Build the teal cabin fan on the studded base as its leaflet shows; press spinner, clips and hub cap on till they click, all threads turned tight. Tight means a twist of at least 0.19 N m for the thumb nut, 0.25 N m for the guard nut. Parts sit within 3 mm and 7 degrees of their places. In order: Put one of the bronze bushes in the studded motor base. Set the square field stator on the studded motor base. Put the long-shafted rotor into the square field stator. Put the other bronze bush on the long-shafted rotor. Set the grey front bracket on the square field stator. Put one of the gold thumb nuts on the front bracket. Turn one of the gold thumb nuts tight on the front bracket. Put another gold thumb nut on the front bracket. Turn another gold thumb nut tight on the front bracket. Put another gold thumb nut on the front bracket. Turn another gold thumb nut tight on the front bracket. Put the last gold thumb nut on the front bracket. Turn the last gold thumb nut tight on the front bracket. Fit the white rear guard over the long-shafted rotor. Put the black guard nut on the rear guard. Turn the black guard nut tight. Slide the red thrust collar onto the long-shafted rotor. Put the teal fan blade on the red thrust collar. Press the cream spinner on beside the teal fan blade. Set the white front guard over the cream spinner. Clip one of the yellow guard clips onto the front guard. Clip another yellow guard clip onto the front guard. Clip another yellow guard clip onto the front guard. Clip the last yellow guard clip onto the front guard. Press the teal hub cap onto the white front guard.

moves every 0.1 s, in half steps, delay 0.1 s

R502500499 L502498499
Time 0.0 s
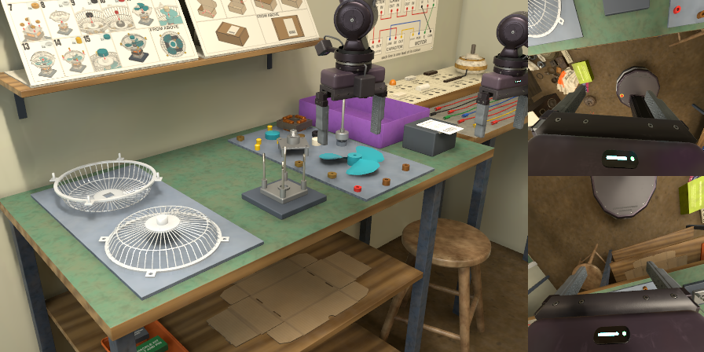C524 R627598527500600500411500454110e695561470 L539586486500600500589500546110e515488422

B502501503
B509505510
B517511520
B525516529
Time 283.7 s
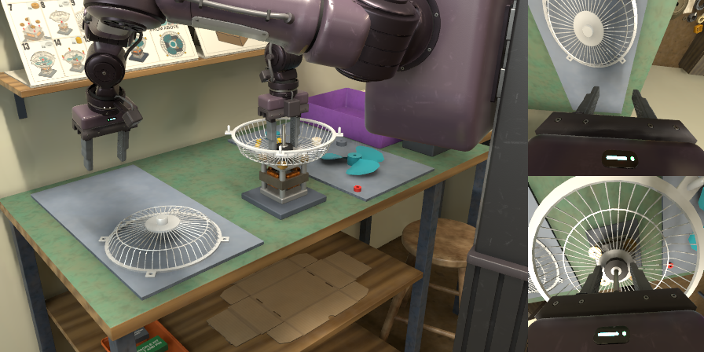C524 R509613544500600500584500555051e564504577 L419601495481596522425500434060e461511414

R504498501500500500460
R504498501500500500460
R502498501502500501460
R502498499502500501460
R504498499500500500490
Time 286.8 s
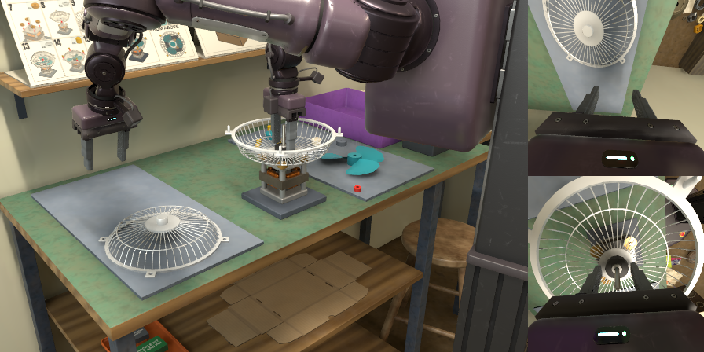C524 R509610544500600500551500414052e567513581 L419601495481596522425500434060e461511414

R505424504500500500481e515448492
R530422519e546440501
R561436534e572448509
R579460550500494500500e589474518
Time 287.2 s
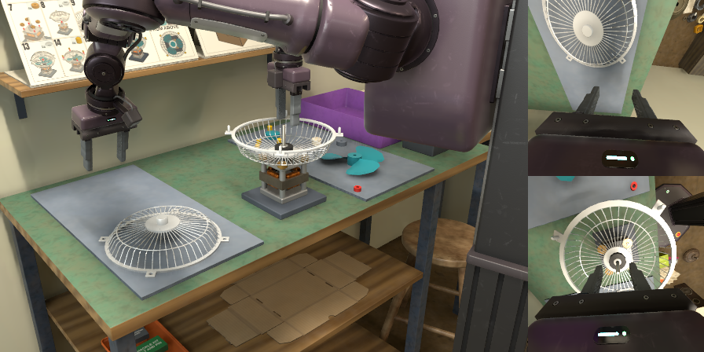C524 R513595547499600501551501414041e573503581 L419601495481596522425500434060e461511414

R585484560500488500500e596502522
R581512565498484499500e592522521
R575534564501478498500
R567552555501476498500
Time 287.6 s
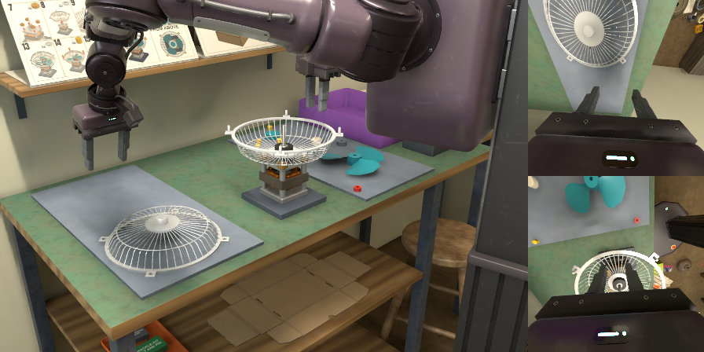C524 R531594560499600500559500420033e595502585 L419601495481596522425500434060e461511414

R562568543500476500500
R560578522502476501500
R559582496502478501500e534554506
R553580470500478500500e521560506
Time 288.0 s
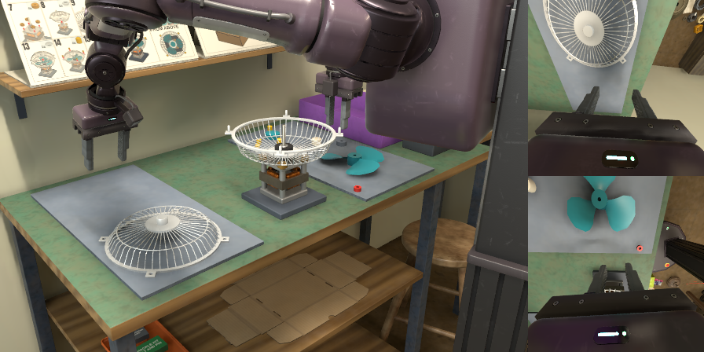C524 R545610568500600500574500432033e610512587 L419601495481596522425500434060e461511414

R548576449500476500500e509556505
R540568441502478501500e501550504
R531556444502482501500e490544505
R518540459500486500500
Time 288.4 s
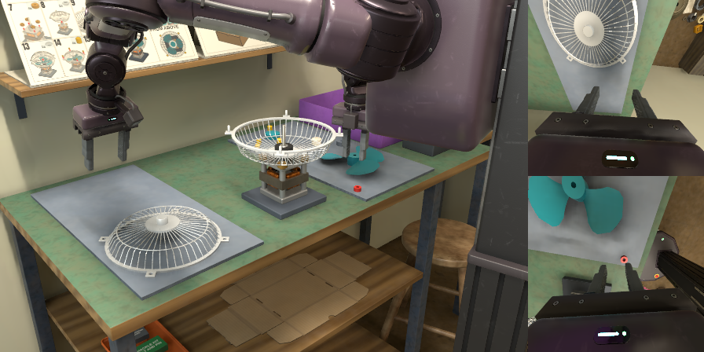C524 R555627557500600500584500446033e614524588 L419601495481596522425500434060e461511414

R509528478500492500500
R505514491
hold
hold
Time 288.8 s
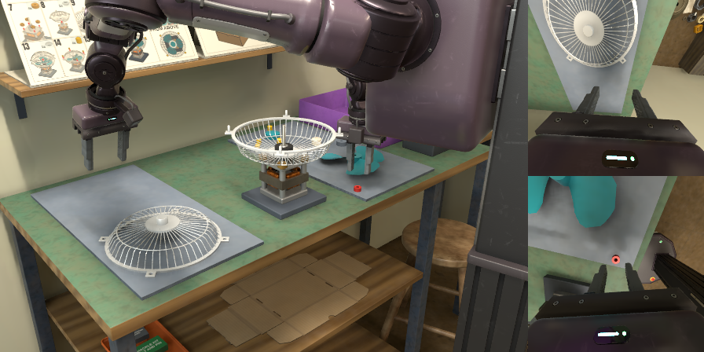C524 R556632553500600500587500450033e611528589 L419601495481596522425500434060e461511414

R502512499
R502528499
R500540500
R500546500499498502500e494528500
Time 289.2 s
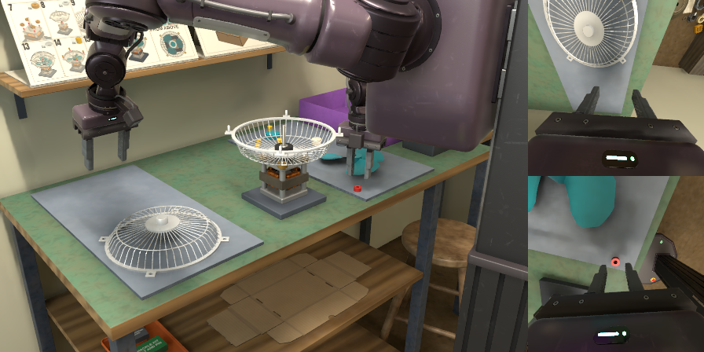C524 R556636553500600500587500450033e610529589 L419601495481596522425500434060e461511414

R502540501e500526500
R502528499e494520498
R501512498
R501502498
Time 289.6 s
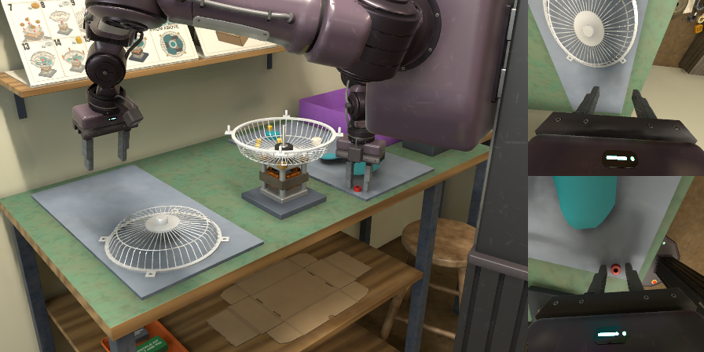C524 R556644553500600500587500451033e609535589 L419601495481596522425500434060e461511414

hold
R502498499500500500467
hold
hold
hold
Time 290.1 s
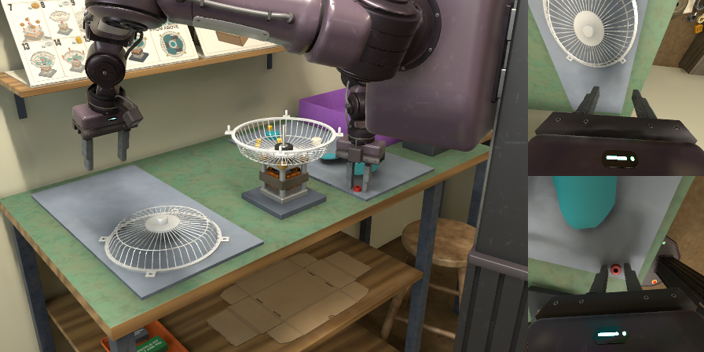C524 R556644553500600500587500451022e609535589 L419601495481596522425500434060e461511414

hold
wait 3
R502488499
R501474502
R495458524
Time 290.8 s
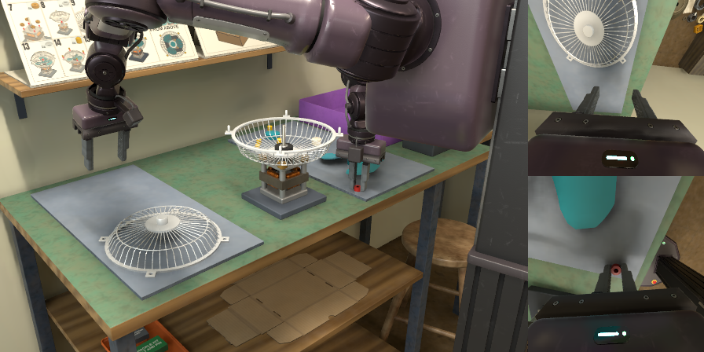C524 R556643553500600500587500451018e610535589 L419601495481596522425500434060e461511414

R489444545
R482438561
R475436570
R470430568500492500500
